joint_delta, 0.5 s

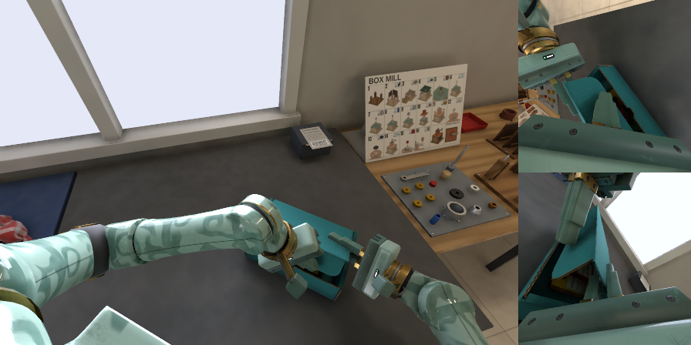R joints 17 22 -35 93 105 -44 -124, 453 0 117, 34 92 -21, 51 1 86, 9. L joints 31 31 -56 122 62 -86 -59, 380 29 119, 28 -50 -82, -40 71 -57, 0. Torso joints 372. Base. Head 25 46. Camera 128 33 630, 63 29 -72, 42 -91 0

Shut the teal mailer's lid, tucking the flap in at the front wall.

R457465540474543482328497 L488519495507499522467500 B500500500
